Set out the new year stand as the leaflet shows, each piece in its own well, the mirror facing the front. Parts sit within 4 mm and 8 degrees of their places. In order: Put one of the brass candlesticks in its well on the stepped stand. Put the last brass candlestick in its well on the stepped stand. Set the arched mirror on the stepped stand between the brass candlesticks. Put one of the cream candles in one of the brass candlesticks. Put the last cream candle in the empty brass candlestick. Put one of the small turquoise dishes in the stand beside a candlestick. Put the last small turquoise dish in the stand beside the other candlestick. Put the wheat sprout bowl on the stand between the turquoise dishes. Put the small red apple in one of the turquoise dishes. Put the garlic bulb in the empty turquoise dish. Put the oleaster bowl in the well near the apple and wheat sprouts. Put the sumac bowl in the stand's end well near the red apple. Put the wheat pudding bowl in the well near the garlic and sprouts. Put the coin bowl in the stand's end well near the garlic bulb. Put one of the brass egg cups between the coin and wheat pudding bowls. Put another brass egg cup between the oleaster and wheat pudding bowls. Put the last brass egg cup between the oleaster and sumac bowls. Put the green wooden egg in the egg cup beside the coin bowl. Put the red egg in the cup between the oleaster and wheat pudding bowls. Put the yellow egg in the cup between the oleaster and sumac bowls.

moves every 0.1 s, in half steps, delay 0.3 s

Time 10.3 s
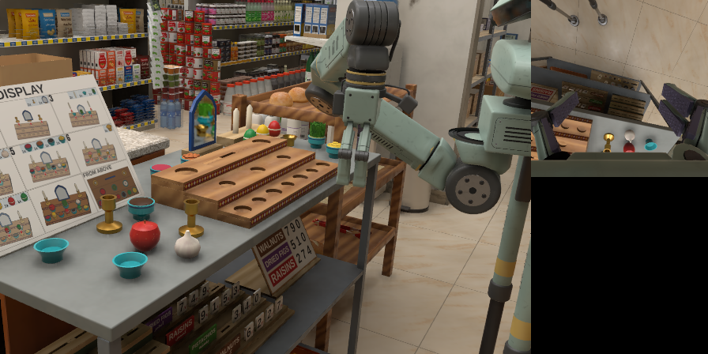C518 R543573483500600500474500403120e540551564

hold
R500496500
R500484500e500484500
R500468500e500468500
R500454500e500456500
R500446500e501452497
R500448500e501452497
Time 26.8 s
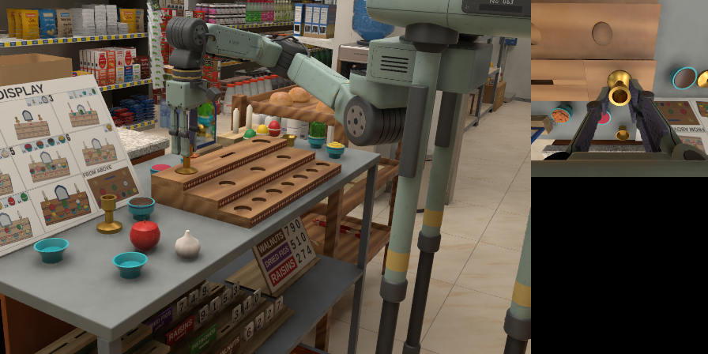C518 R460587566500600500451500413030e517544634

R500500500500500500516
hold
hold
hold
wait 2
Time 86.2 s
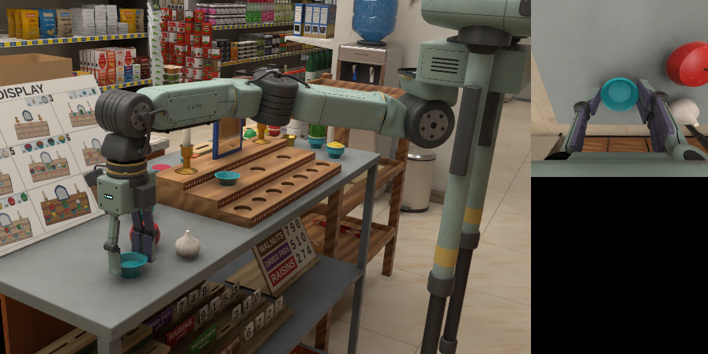C518 R450610470500600500549500587056e507553540

R502470504
R508450514
R518436529
R530434552
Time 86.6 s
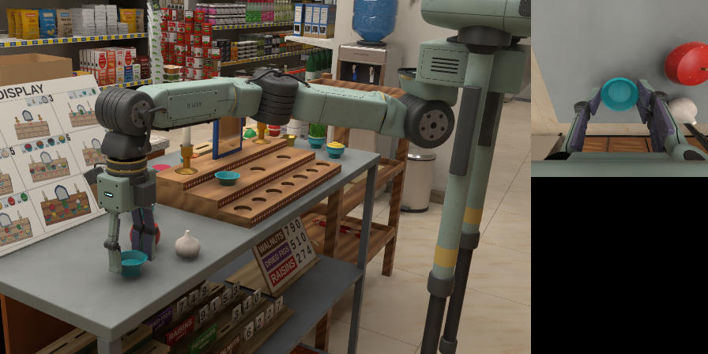C518 R450608470500600500549500587055e507553540

R543442570
R553456586
R558470594e503460622
R560482598
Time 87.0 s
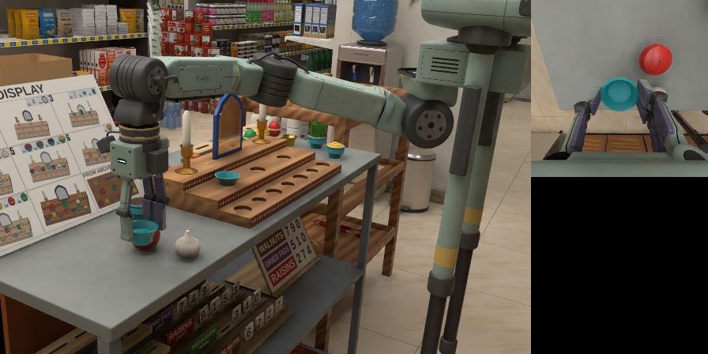C518 R455596478499600500549501587055e505545550

R563488599
R562496601
R558498599
R558500599
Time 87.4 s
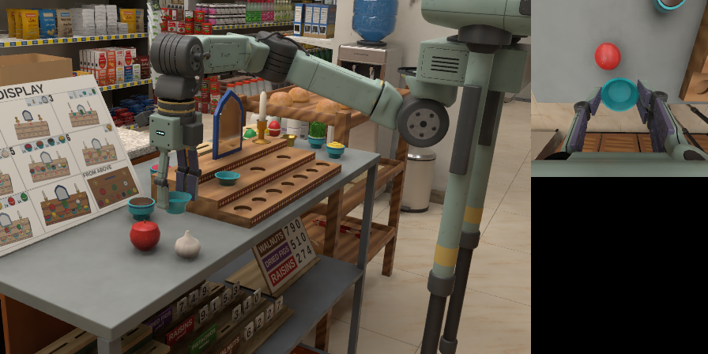C518 R467590497499600500549501587055e506537576

R559498600
R556498602
R552500604e556504598
R549500603e560510593
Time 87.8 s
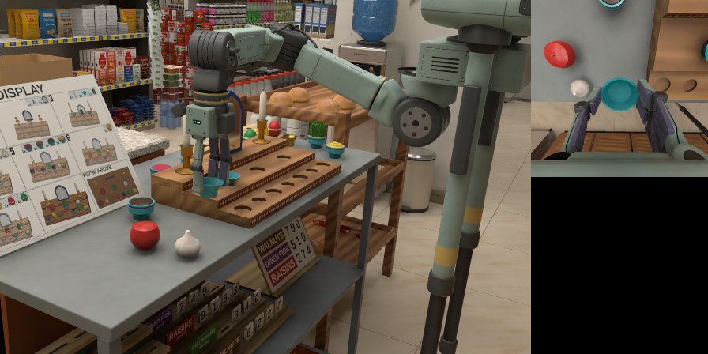C518 R480590518499600500549501587055e513533600

R548500605e569510594
R546500606e577512590
R545500607e582516583
R543500608e587522579
